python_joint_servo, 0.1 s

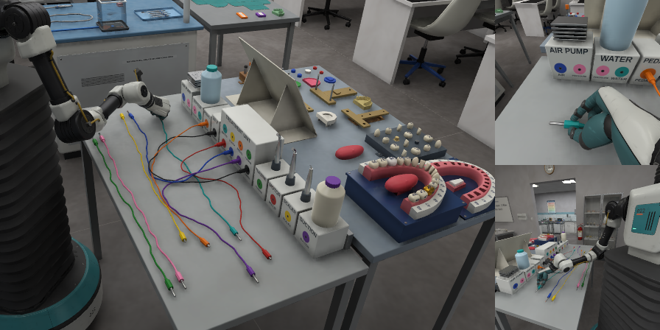R joints -8 23 99 3 -47 80, 455 -373 27, 44 37 -82, 56 -83 -7, 2, tips 15 34 124, 19 57 127, 7 45 63, -10 41 57, -22 41 51. Torso joints 430. Base. Camera -1160 -1137 1022, 80 18 -57, 28 -96 9
arm.servo_j([-0.147, 0.400, 1.727, 0.050, -0.829, 1.404])
arm.gripper.move(0.002)
arm.move_thumb(0.015, 0.034, 0.124)
arm.move_index(0.019, 0.057, 0.127)
arm.move_middle(0.007, 0.045, 0.063)
arm.move_ring(-0.010, 0.041, 0.057)
arm.move_little(-0.022, 0.041, 0.051)
torso.move(0.430)
base.move(0.000, 0.000, 0.000)

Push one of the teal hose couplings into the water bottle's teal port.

arm.servo_j([-0.110, 0.397, 1.713, -0.038, -0.941, 1.568])
arm.gripper.move(0.000)
arm.move_thumb(0.016, 0.045, 0.121)
arm.move_index(0.018, 0.044, 0.122)
arm.move_ring(-0.011, 0.042, 0.056)
arm.move_little(-0.022, 0.042, 0.051)
